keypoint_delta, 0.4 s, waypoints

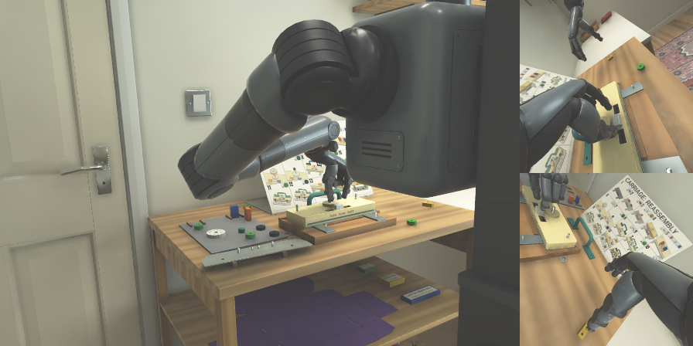R 455 231 1228, 0 100 0, -87 0 50, 96, tips 16 -9 123, 29 103 124, 6 103 125, -18 103 121. L 198 264 1068, 1 100 3, -75 3 -67, 18, tips 17 -23 124, 26 -70 125, 6 -44 75, -13 -40 67. Base. Camera 356, -1 18 98, 100 4 0

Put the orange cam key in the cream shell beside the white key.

R500500500496500503503500498t500500500i500500500m500500500r500501500 L500500500477501480522500521t500521501i502476501m500489531r500500499 B500500500
